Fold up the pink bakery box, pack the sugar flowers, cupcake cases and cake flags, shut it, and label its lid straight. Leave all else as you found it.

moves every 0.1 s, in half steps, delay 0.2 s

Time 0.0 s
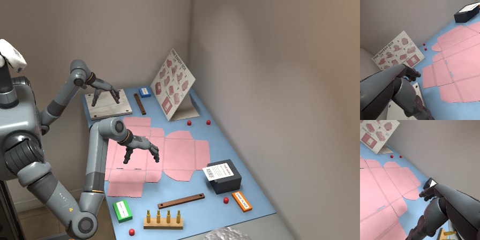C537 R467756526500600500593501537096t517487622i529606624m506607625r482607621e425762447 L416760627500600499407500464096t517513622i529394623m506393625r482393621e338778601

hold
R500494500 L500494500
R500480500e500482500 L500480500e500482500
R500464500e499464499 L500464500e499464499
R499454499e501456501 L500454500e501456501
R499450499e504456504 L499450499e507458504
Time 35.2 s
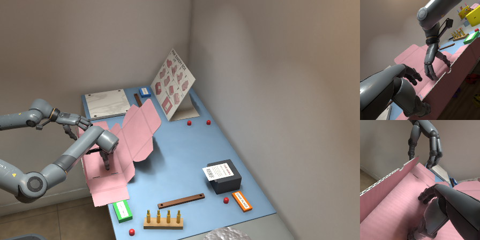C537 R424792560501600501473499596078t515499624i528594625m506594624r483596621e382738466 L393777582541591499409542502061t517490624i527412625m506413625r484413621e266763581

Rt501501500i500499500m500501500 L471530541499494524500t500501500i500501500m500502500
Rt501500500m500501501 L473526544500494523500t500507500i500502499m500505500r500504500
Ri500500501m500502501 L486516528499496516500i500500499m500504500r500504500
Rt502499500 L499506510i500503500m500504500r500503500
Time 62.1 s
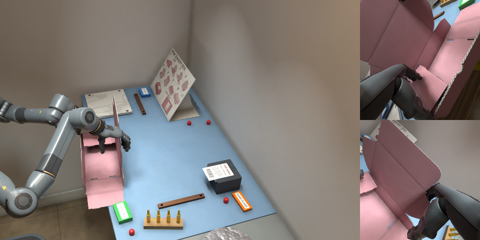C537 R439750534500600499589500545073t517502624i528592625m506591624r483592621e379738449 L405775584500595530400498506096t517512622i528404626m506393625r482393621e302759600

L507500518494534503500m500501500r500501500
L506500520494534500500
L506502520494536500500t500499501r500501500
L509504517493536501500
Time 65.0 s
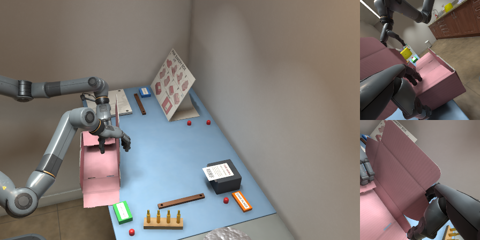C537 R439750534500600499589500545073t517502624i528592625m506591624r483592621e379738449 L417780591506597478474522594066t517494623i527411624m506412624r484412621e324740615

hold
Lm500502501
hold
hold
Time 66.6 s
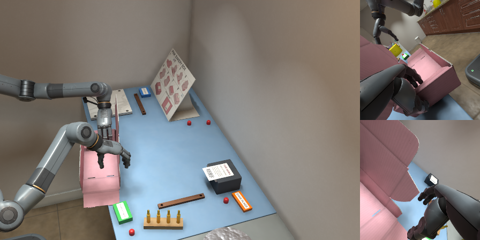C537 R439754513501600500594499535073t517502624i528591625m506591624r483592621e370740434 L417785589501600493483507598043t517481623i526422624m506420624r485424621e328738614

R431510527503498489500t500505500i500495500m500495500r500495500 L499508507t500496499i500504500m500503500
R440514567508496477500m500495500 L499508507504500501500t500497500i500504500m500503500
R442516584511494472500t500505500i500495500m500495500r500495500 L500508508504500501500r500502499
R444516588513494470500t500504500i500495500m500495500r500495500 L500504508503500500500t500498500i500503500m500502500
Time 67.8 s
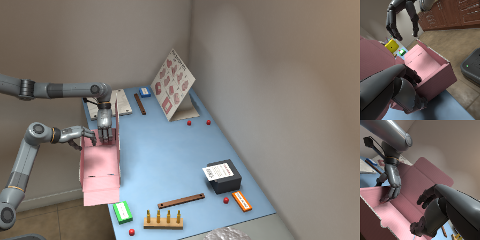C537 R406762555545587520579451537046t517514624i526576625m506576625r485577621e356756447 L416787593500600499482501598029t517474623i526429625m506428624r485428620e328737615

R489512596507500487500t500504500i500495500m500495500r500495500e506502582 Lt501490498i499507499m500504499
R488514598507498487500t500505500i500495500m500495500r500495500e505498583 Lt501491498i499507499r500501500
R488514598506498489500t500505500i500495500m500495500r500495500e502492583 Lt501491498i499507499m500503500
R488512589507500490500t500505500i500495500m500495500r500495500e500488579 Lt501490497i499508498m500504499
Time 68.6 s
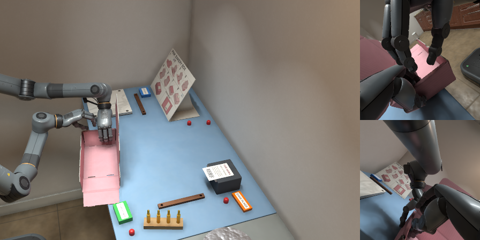C537 R402767592558577527569436533023t517524624i525564625m506564625r486565621e358756481 L416787593500600499482501598020t517469622i525432624m506432624r485429620e328737614

R501500499t500505500i499495500m500495500r500495500 Lt502483494i499513496m500506498
Rt500505500i499494500m500495500r500495500
Rt500505500i499494500m500495500r500495500 Lt502481494i499513496m500506498r500502500
Rt500505500i499494500m500495500r500495500
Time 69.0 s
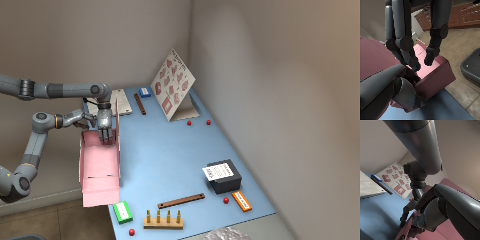C537 R402767592558577527569436533012t517530624i524558625m506558625r486559621e358756481 L416787593500600499482501598019t517468622i525433624m506433624r485431620e328737614

Rt500506500m500495500r500495500 Lt503480493i499514496m500507498r500502500
Rt500506500 Lt503478492i499515496m500508498r500502500
Rt500506500
Lt503476491i499516495m500508497r500503500
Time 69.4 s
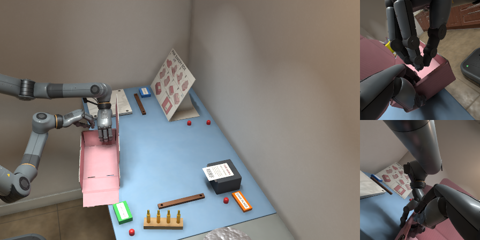C537 R402767592558577527569436533000t517536624i524552625m506552625r487553621e358756481 L416787593500600499482501598018t517468622i525434624m506433624r486433620e328737614

Rt501509497i500495498m500498499
Rt501514494i499491496m500496498 Lt504474490i499518494m500509497r500503499
Rt502516494i499490496 Lt504473489r500503499
Rt502514495i499491496 Lt504472488i499518494m500509497
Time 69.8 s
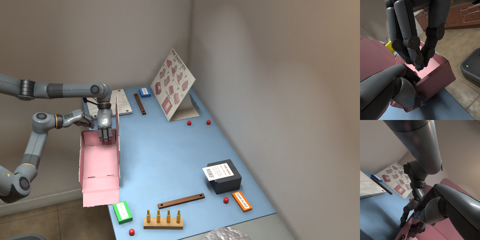C537 R402767592558577527569436533000t517541624i524551625m506551625r487552621e358756481 L416787593500600499482501598018t517468623i525434625m506433624r486434621e328737614

Rt501505498i500496498m500499499
Rt500500499i500498499m500500499
Rm500500499 Lt505473488i499518493m500509497r500503500
Ri500498499m500499500
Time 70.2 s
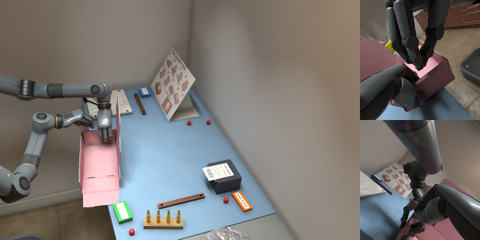C537 R402767592558577527569436533000t516542623i524552625m506550624r487552621e358756481 L416787593500600499482501598012t517465622i525436624m506436624r486435620e328737614

hold
Lt504477490i499516495m500507498r500503499
hold
Li499517494m500508497
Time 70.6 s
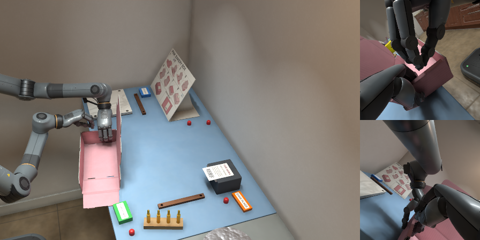C537 R402767592558577527569436533000t516540623i524552624m506550624r487552621e358756481 L416787593500600499482501598004t517460621i525440623m506439623r486438620e328737614

hold
Lt504477489i499517493m500509497r500502500
hold
Rt501503500 L500498500
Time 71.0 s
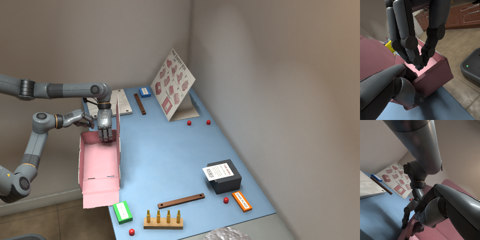C537 R402767592558577527569436533000t516540623i524552624m506550624r487552621e358756481 L416787593500600499482501598004t517460621i525440624m506440623r486438620e328737614

hold
Ri500497500 Lt505476489m500508497r500503499
Rt501503499
Ri500497499
L497498500t504479491i499515495m500507497
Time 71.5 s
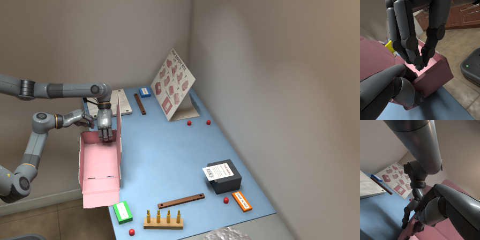C537 R402767592558577527569436533000t517540623i524552625m506550624r487552621e358756481 L416787593500600499482501598004t517460621i525441624m506440624r486439620e328737614

R492500500500492500500 L490500504501492501500t503485494i499511496m500505498r500501500
R483500497500484500500 L482502507501484501500t503488496i499509497m500504498
R480500497500482500500 L476504510501480499500t503491497i500507497
R480500497500482500500 L479502510500482497500t503493498i500506498m500502499
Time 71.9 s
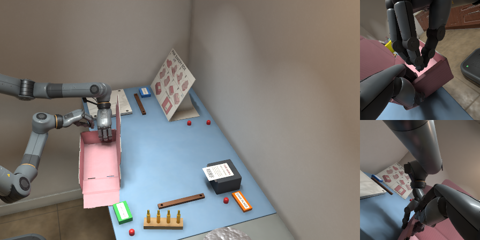C537 R401767592557577529568436535000t517540623i524552625m506550624r487552621e358756480 L416787593500600499480500598004t517461622i525441624m506440624r486439620e327738615

R487500499500488500500 L486502506500488500500t502494498i500505498
Lt502495499i500505499r500501500
Li500504499m500501500
hold
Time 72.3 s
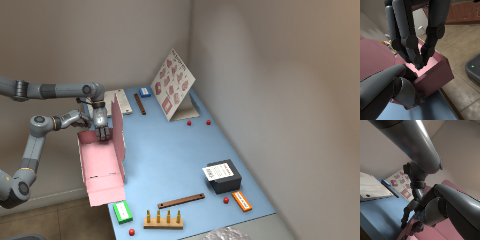C537 R397767592554577535564436543000t517540623i524552625m506550624r487552621e359756475 L411787595500600500468500595005t517462622i525441624m506440624r486439621e319741617

Rt500503499 Lm500502500
hold
R506512500500502500500 Lt501495499
R511528500500504500500
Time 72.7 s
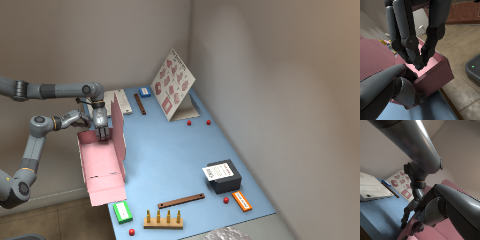C537 R397767592554577535564436543000t517540623i524552625m506550624r487552621e359756475 L411787595500600500468500595006t517462622i525441624m506439624r486439621e319741617

R510536501500504500500
R506534500
R503528500
R501528499
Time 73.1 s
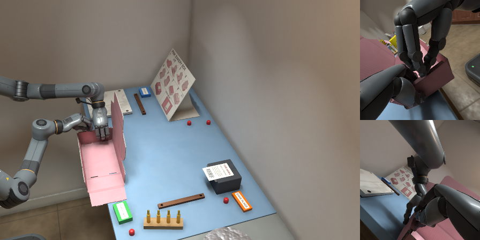C537 R399773592555576534564435541000t516542622i524552625m506550624r487552621e358757475 L411787595500600500468500595006t517462623i525441624m506440624r486439621e319741617

R504534499t501504499i500494498m500498499
R507538501t501503499
R508542500t501498501i499491498m500495499r500496500
R511546500t501498501i499490497 Lm500503499
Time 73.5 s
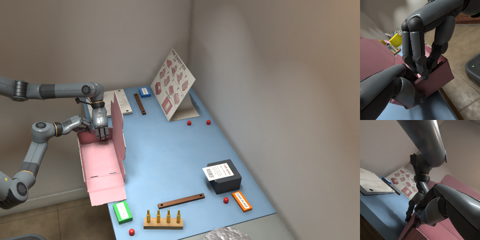C537 R398774592555575535564434540000t516547620i524555626m506553625r487552621e358757475 L411787595500600500468500595006t517463623i525441624m506440625r486439621e319741617

R511548500i499489497e504500501 Li500504499
Rm500493498
hold
hold
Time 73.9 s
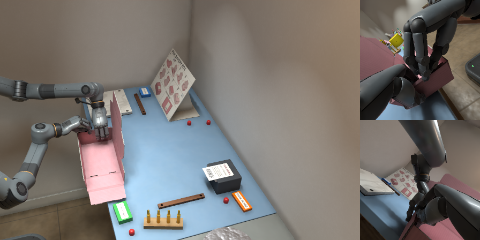C537 R398775592556574536563433540000t517549620i524555626m506554625r487548621e358757475 L411787595501600501468500595006t516463623i525441624m506440624r486439621e319741617

hold
R510502499t501496502i499491497m500494499r500501500 Lt502496499i500502499m500501499
R504464490t500486504i500502500m500505501r499512502 Lt500499500i500501500m500501500
R503452458494498506500t500473504i502519501m500518501r498524502e507500459 Lt500501500i500499500m500499500r500499500
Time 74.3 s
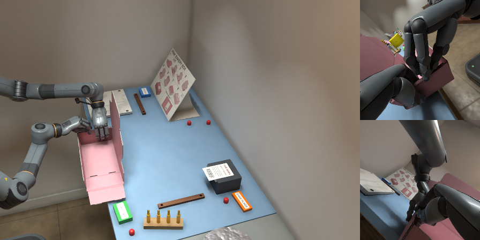C537 R398775592556575536563434540000t517548620i524555626m506554625r487548621e358757475 L411787595501600500468500595006t516463623i525441624m506440624r486439621e319741617

R502462415494496509500t501472502i503527500m500533501r497532500e508498418 Lt499502500i500498500m500498500r500498500
R502476393493494510500t500474500m500525499r498523499e504494400 Lt500502500i500498500m500497500r500497500
R502480393493494510500i501515498m500515498r499511498e499488398 L500490497t500499500i500501500m500501500r500499500
R504482397493494510500r499506499e498480397 L501452499t500503500i500497500m500497500r500496500
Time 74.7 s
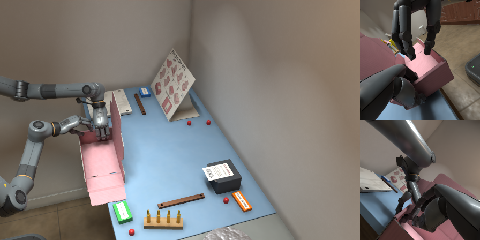C537 R398767579551580533566439544036t517522625i526573627m506575627r485574623e359757466 L411788595500600500468500595009t516465623i525440624m506439624r486438621e319741617

R505484398492496511500e497470398 L503416500t500503500m500498500r500498500
R508488395492496511500e494460398 L504410487t500510500i501491500m500492500r499492500
R514496395492496511500e491452398 L507430470500498500500t501514500i501487500m500488500r499489500
R521510397490498513500e488446404 L518464448500494500500t501518500i502483500m500485500r499485500
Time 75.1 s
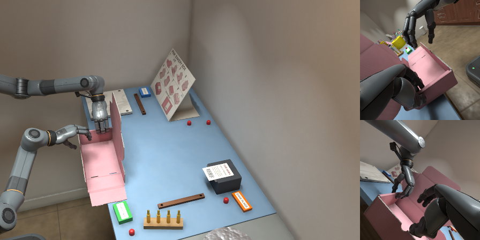C537 R399764556543585531569448550056t517511624i527583625m506583625r484583621e359753443 L412775595500600500468500595015t516468623i525437624m506436624r486435621e320739619

R526522402489500514500e488440412 L525496432499494501500t500519500i502482500m500484500r499484500
R531534406487502516500e490434422 L526510433499494501500t500519500i502482500m500482500r498482500
R532542416486502517500 L521516445500494500500i501489500r499489500
R528558449483504523500 L514538466
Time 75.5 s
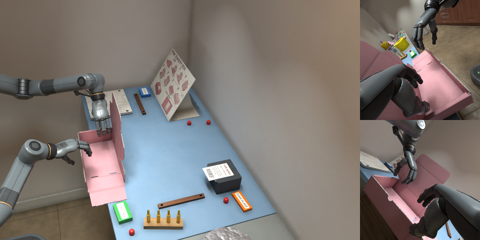C537 R403767534533591525573459555057t517510624i527583625m506583625r484583621e356741421 L416769583500600500465500593053t517488624i527417624m506419625r484417621e324738617

R521568481480506526500 L510562484m500498500r500499500
R513546501486506517500 L508576494
R504516504 L508574500
L504562499
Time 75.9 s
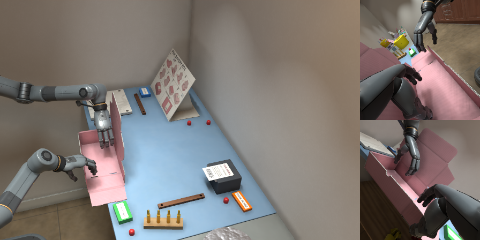C537 R408780524518598513579478557057t517510624i527583625m506583625r484583621e358733416 L419779576500600500462500593073t517498623i528409624m506409625r483409621e326740613

L500548497
L497540497
L500532500
L499524504
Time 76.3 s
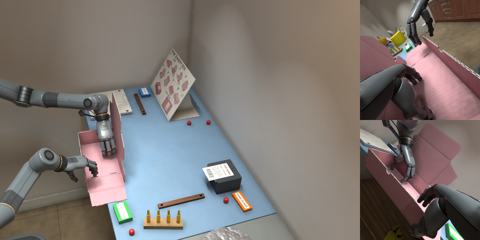C537 R408781524517598512580479556057t517510624i527583625m506583625r484583621e359734417 L419792575500600500463500593073t517498623i528409624m506409625r483409621e326743609

Lm500498501
Lt500499500
hold
Li500499500m500497501
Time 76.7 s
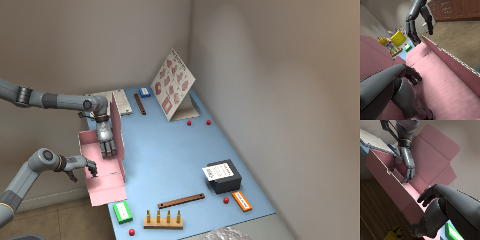C537 R407780524517598512580479556057t517510624i527583625m506583625r484583621e359734417 L420792575501600500463501593073t517499623i528409624m506410624r483409621e326743609

Lt500498501i500499501
R507502501
R509504503
Lm500497501
Li500499500
Lt500497500m500500501
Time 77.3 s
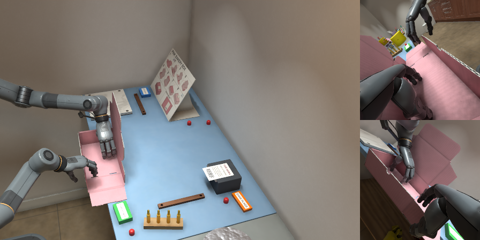C537 R408780524518598512580479556057t517510624i527583625m506583625r484583621e359734417 L420792575501600500463501593072t517498624i528409625m506409624r483409621e326743609

Lt500492500i500503500m500502500
R516508501t500507500i500496500m500495500r500495500 Lt500487500i500506500m500503500
R535518501
R552520507499500504500i500496500m500495500r500495500 Lt500489500i500505500
R564514518494498511500i500495500m500496500r500496500 Lt500492500i500504500m500501500
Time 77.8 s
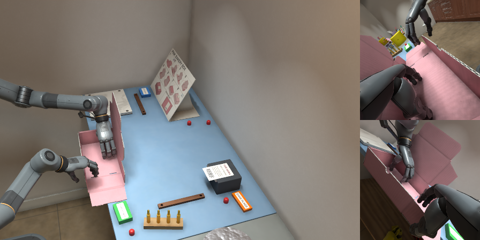C537 R411782524517598512580479556049t517515624i527581625m506580625r484580621e359734418 L420792575501600500462501593071t517497624i528409625m506410624r483409621e326743609

R565508531496494518500t501506499m500498499r500495500 Lt501495500i500503500
R555506538503492525500t501518497i499490499m500495499e555476535 Lt500497500i500502500
R543506545511492528500t502527493i499487497m500494498r500497500e548478534 Lt500499500i500501500m500500501
R530508549514492531500t500497501i500501500m500500501r500501500 Lt500500501
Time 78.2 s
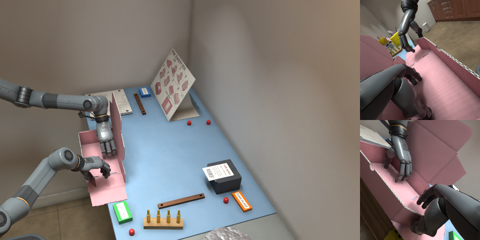C537 R421784528507599510580489559042t517518623i526576625m506577624r485576621e367733423 L420792575501600500462500593069t517495623i528410625m506410624r483409621e326743609

R517508554516492530500t500487502m500502501 Lm500499501
R503506557520494525500t499479503
R486506554523494525500t500486501 Lt500501500i500499500
R473506550524494524500
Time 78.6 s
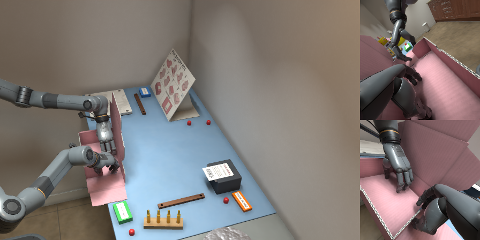C537 R426785539484597521577499563037t517521623i526574625m506575625r485575621e377729431 L420792575501600500462500593069t517496624i527410625m506411624r483409621e326743609

R461508540521496518500
R446510529514498511500t501499500
R473506510503500503500t502501500
R530498490493502496500t502502500
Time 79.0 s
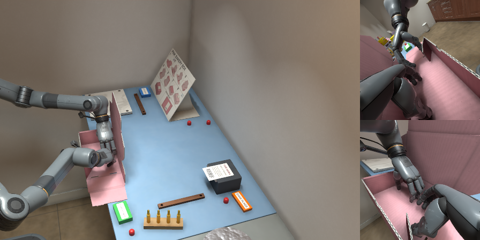C537 R417786549469588535575500566048t516511624i526576625m506576625r485576621e377732435 L420792575501600500463500593069t517496624i528410625m506411624r483409621e326743609

R561496473484504487500t501503500
R554498460477506480500t500504500
R532498450476506476500t500504500
R512496445479506473500
